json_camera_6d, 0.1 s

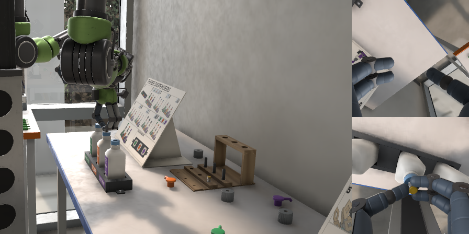R -225 43 1310, 0 99 13, 72 9 -69, 1, tips 0 -9 129, 12 9 131, -12 9 130. L -416 -131 1624, -5 98 20, -90 -13 41, 45, tips 0 32 130, 12 -31 131, -12 -31 131. Base. Camera 464, 5 -98 -20
{"right": {"position": [-0.225, 0.043, 1.310], "rotation": [0.698, -0.090, 0.710, 0.716, 0.088, -0.693], "gripper": 0.001, "thumb": [0.000, -0.009, 0.129], "index": [0.012, 0.009, 0.131], "middle": [-0.012, 0.009, 0.130]}, "left": {"position": [-0.416, -0.131, 1.624], "rotation": [-0.430, 0.159, -0.889, -0.901, -0.129, 0.414], "gripper": 0.045, "thumb": [0.000, 0.032, 0.130], "index": [0.012, -0.031, 0.131], "middle": [-0.012, -0.031, 0.131]}, "base": [0.000, 0.000, 0.000]}

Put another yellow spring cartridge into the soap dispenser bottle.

{"right": {"position": [-0.224, 0.043, 1.310], "rotation": [0.698, -0.090, 0.710, 0.716, 0.088, -0.693], "gripper": 0.000, "thumb": [0.000, -0.009, 0.129], "index": [0.012, 0.007, 0.130], "middle": [-0.012, 0.008, 0.130]}, "left": {"position": [-0.416, -0.131, 1.624], "rotation": [-0.430, 0.159, -0.889, -0.901, -0.129, 0.414], "gripper": 0.045, "thumb": [0.000, 0.032, 0.129], "index": [0.012, -0.031, 0.130], "middle": [-0.012, -0.031, 0.130]}, "base": [0.000, 0.000, 0.000]}
